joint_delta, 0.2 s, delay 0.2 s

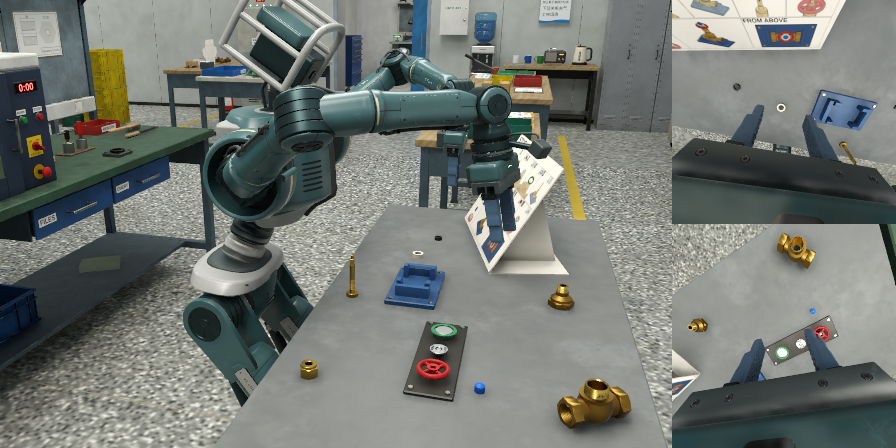R joints 131 41 -123 84 -70 82 -131, 542 -283 1082, 20 -6 -98, -26 -96 1, 56. L joints 136 45 -124 111 -60 82 -127, 407 209 1037, -1 1 -100, 0 -100 -1, 55. Torso joints 349. Base. Camera 557 -1316 1434, -27 91 -32, 96 28 -1

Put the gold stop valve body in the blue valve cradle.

R390485492392421404502500 L414550488642370420615494
